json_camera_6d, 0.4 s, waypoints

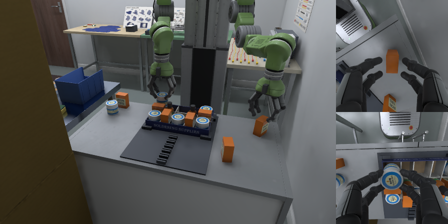R -25 -77 984, 0 87 49, 95 15 -26, 34, tips 19 -25 146, 18 25 146, -18 23 146, -18 -24 146. L 368 8 865, 1 87 50, 67 37 -65, 43, tips 19 29 146, 18 -29 146, -18 -30 147, -18 29 146. Base. Camera 522, -1 -87 -50
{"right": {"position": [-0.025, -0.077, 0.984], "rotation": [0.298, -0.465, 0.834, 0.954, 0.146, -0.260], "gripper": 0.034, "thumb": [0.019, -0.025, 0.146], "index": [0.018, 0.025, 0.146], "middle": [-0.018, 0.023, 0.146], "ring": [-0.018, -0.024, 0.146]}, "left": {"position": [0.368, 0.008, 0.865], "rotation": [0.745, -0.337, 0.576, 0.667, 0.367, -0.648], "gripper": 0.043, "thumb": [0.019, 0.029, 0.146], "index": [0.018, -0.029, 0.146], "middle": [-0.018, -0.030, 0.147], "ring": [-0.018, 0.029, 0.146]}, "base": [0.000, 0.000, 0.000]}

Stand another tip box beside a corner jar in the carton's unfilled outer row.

{"right": {"position": [-0.025, -0.046, 1.002], "rotation": [0.299, -0.463, 0.834, 0.954, 0.150, -0.258], "gripper": 0.019, "thumb": [0.019, -0.014, 0.142], "index": [0.020, 0.008, 0.141], "middle": [-0.016, 0.008, 0.141], "ring": [-0.016, -0.007, 0.140]}, "left": {"position": [0.368, 0.023, 0.873], "rotation": [0.745, -0.336, 0.577, 0.667, 0.366, -0.649], "gripper": 0.027, "thumb": [0.019, 0.020, 0.146], "index": [0.018, -0.022, 0.146], "middle": [-0.018, -0.020, 0.147], "ring": [-0.018, 0.022, 0.146]}, "base": [0.000, 0.000, -0.001]}
